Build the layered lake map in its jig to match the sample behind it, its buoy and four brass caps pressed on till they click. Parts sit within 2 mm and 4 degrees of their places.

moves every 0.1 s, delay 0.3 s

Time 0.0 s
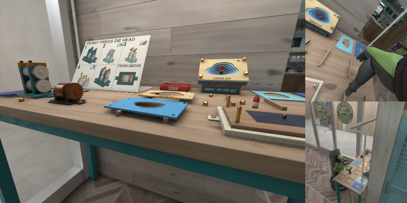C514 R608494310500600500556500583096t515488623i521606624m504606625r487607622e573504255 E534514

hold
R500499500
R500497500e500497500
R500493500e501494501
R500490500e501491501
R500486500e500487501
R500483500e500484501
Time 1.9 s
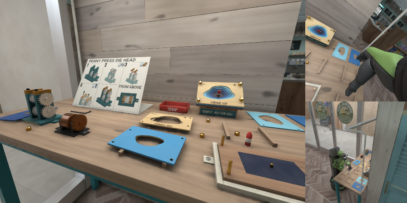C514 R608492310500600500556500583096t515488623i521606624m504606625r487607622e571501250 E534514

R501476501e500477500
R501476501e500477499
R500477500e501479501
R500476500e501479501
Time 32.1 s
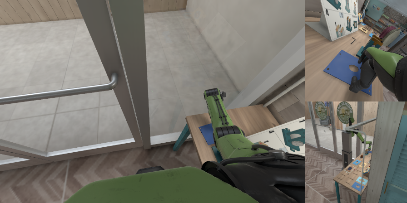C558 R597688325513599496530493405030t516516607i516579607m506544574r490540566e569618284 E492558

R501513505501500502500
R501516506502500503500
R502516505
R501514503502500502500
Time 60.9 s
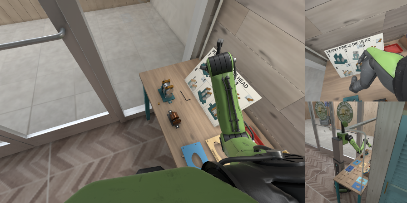C558 R569615368476570568593536496030t516515607i516578608m506543574r490540566e572617285 E492558

B454505418
B455504422
B458504430
B462503436
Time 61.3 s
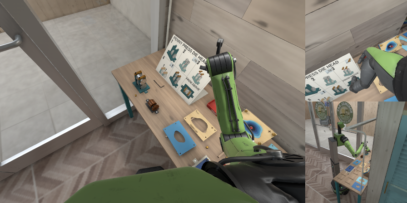C558 R568614368476569568593536496030t516515607i516578608m506543574r490540566e572617286 E492558

B466503444
B471502453
B476502462
R499500502 B482502472
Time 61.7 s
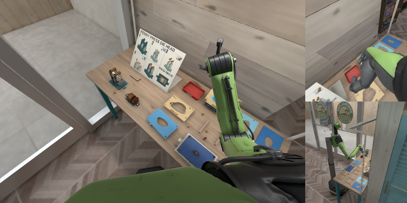C558 R568614368476569568593536496030t516515607i516578608m506543574r490540566e572617285 E492558

R498501502 B489501482
R498501502 B496501493
hold
hold
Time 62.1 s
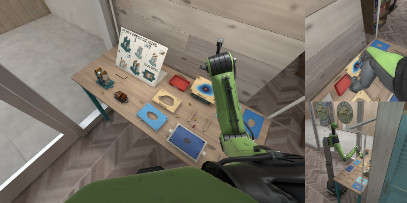C558 R568614369476569568593536496030t516515607i516578608m506543574r490540566e574617283 E492558

hold
hold
hold
hold
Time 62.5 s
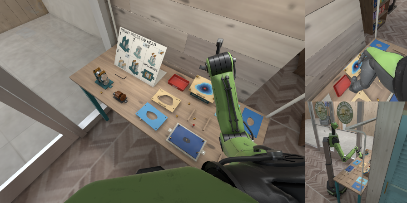C558 R568615368476569568593536496030t516515607i516578608m506543574r490540566e574617280 E492558

hold
B500500500
R500503500e500503500
R500509499e500510500
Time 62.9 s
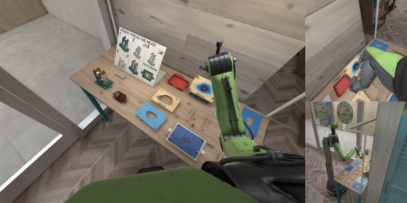C558 R568614368476569568593536496030t516515607i516578608m506543574r490540566e574617281 E492558

R500517499e500518500
R500523500e500522499
R500528501e500524497
R499527501e500524497
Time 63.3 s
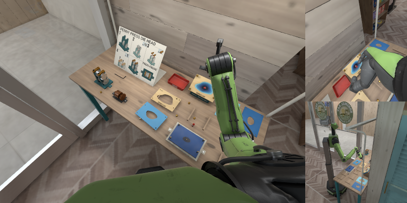C558 R568614368476569568593536496030t516515607i516578608m506543574r490540566e574616281 E492558

R499525500e499523499
R499523499e500522499
R500521500e500521500
R500520500e500521501
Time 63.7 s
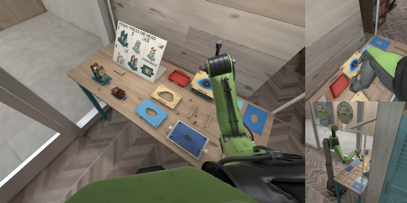C558 R568616368475569568593537497030t516515607i516578608m506543574r490540566e574617280 E492558

R500522500e500522500
R499522500e500522500
R499518500e499521502
R499511500e499516504
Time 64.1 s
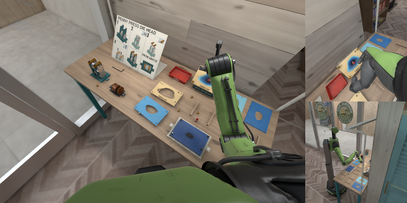C558 R568616368475569568593536496030t516515607i516578608m506543574r490540566e574617280 E492558

hold
hold
hold
hold
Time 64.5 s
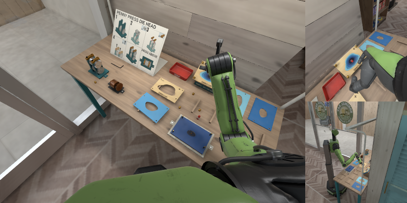C558 R568614368476569568593536496030t516515607i516578608m506543574r490540566e574617281 E492558

R500501500
R502501500
R508502501498502499500
R517504502495504497500
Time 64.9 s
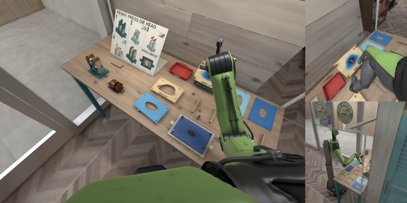C558 R568614368476569568593536496030t516515607i516578608m506543574r490540566e574617281 E492558

R532506502491506495500
R545509501489509493500
R551508500488510493500
R551507498487510494500
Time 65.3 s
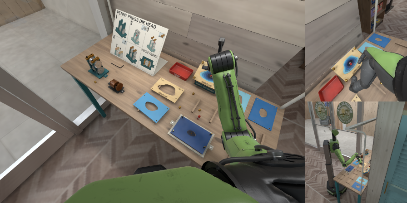C558 R574616369480573565594534491030t516515607i516578608m506543574r490540566e576616282 E492558

R551505495487509494500
R552504493488509494500
R552503492489509495500
R552505490489509496500
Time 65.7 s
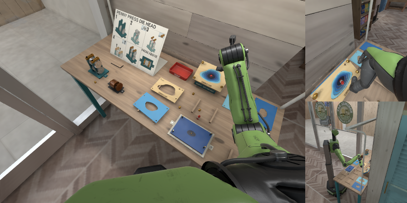C558 R595619368495585552594522473030t516515607i516578608m506543574r490540566e583609285 E492558

R550509488489508497500
R547514486489508498500
R543520483490507499500
R539527481490507500500
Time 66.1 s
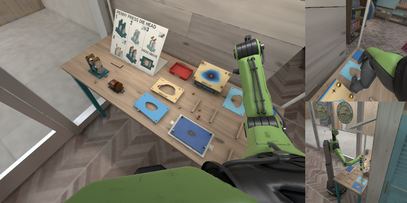C558 R617622364507593537591510459030t516515607i516578608m506543574r490540566e590602288 E492558

R534534479491506501500
R529538479492506501500
R526540477492505502500
R524539475492504502500
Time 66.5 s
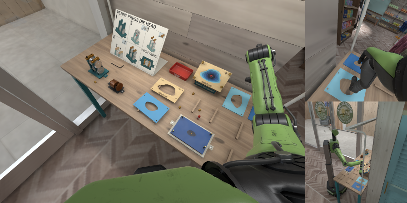C558 R635632357510597521586503448030t516515607i516578608m506543574r490540566e595598288 E492558

R524536472492504502500
R523531473493504502500
R517522479496503501500
R509512487498502500500
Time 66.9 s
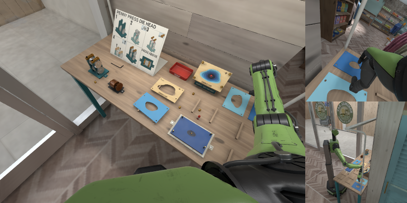C558 R646649347508599508582498443030t516515607i516578608m506543574r490540566e595598287 E492558

R503505493499501500500
hold
hold
hold
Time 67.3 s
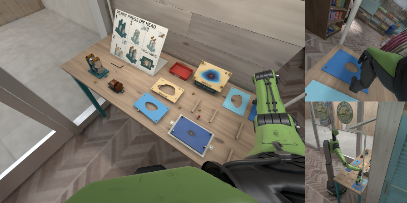C558 R653657339506600502579496439030t516515607i516578608m506543574r490540566e596597287 E492558

hold
R500503502501500501500
R499507504502500501500
R498513507503499502500
R498517508504499502500
R499517508505499502500
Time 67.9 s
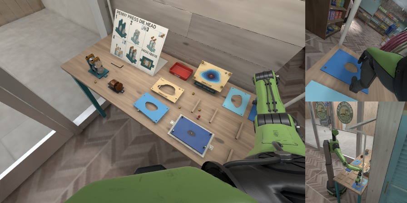C558 R653658339506600502579497439030t516515607i516578608m506543574r490540566e596597288 E492558

R499515506504499501500
R499512504503499501500
R500510501502500501500
R500507500
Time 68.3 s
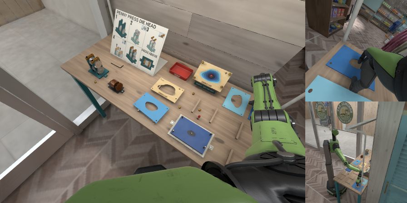C558 R652664342503600508580502440030t516515607i516578608m506543574r490540566e593596291 E492558

R500505500501500500500
hold
Ri500501501
hold
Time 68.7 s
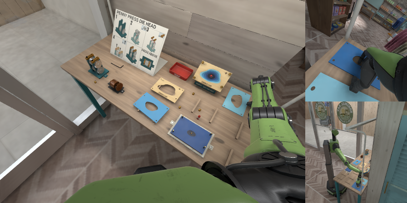C558 R652668343502599511580505441030t516515607i516578607m506543574r490540566e592596293 E492558

Rt500503499i500497501
Rt501505499i500496501
hold
Rt501504500i500496501
Rt500499500i500496501
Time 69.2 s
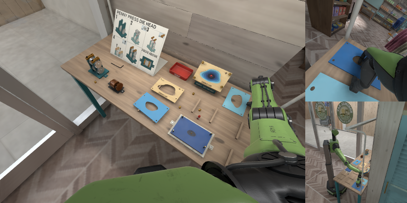C558 R652669343502599512580505441029t516516607i516577606m506543574r490540566e592596293 E492558

Ri500496501
Ri500496501
Ri500496501
Ri500496501
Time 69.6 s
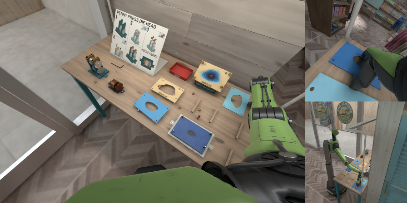C558 R652669343502599512580505441022t517520606i517573606m506543574r490540566e592596293 E492558

Rt500501500i500500501
Rt500504500i500498500m500500498r500500498
Rm500500497r500500497
Rt500504499i501496499m500500497r500500497
Ri501495499m500500497r500500497
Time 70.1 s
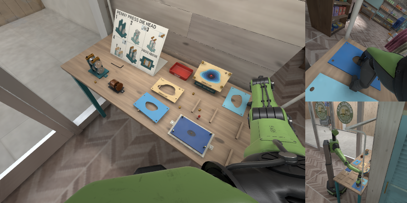C558 R652669343502599512580505441023t516518606i517569607m506543574r490540566e592596293 E492558

Rt500504499i501494499m500500497r500500497
Ri501493499m500500497r500500497
Rt500505498i501493498m500500497
Rt500506498i501492498m500500497r500501498
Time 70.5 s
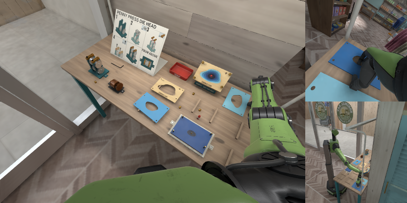C558 R652669343502599512580506441022t517520607i517571607m506544571r490540563e592596293 E492558

hold
Rt500507498i501491498m500501497r500501498
R500502500
R500501500m500501498r500501498
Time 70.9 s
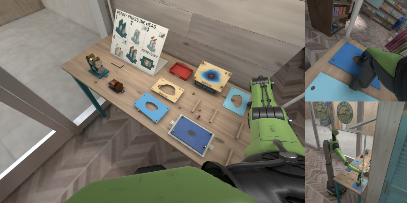C558 R652669343502599512580506441022t517520607i517571607m506544566r490541559e592596293 E492558

R500499500499500500500
R500496500
R500492500499501499500m500500499r500501499
R499487500499501499500
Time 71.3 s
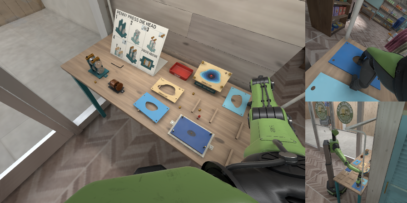C558 R652668343502599512580505441022t516520607i517571607m506545564r490542557e592596293 E492558

R499482500498502499500
R499478501498504500500
R496475504498503500500
R492472508499500499500
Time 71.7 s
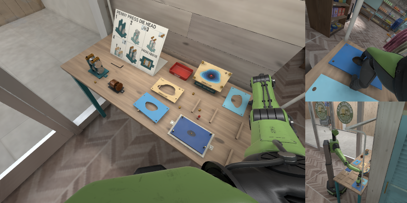C558 R652665343503599510580503440022t516520607i517571608m506545563r490543556e593596292 E492558

R484471514499493499500
R476470519499488500500i502491496
R469469522500485500500
R466468522500483500500
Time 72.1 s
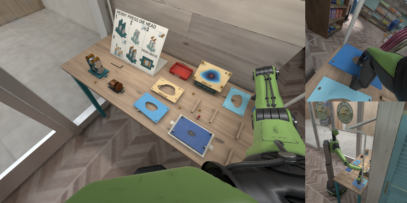C558 R649654345504600508579501438022t516520607i517571608m506545563r490543556e594595291 E492558

R465468520500482500500
R465468518501482500500
R465470516501482500500
R465473514500481501500
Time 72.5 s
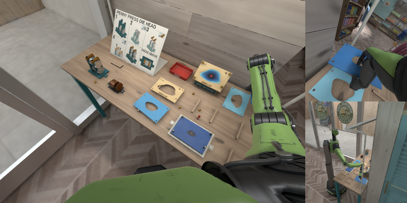C558 R638642353503600508589501455022t516520607i517570608m506545563r490543556e594598289 E492558

R465476513500481501500
R465479512500482501500
R465484511500482501500
R465487511500482501500
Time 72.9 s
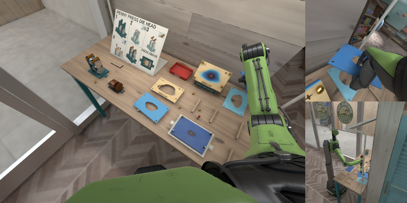C558 R622628361500600510599501484022t516520607i517570608m506545563r490543556e593600288 E492558

R465489511500482501500
R464490511500482501500
R464491511500482501500
R464491511500482501500
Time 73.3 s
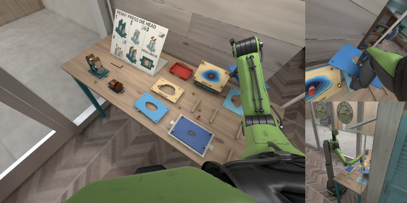C558 R609622364497600509600502508022t516520607i517570608m506545563r490543556e589602289 E492558

R463491511500482501500
R463490510500482501500
R463490509500482501500
R462491508500481501500
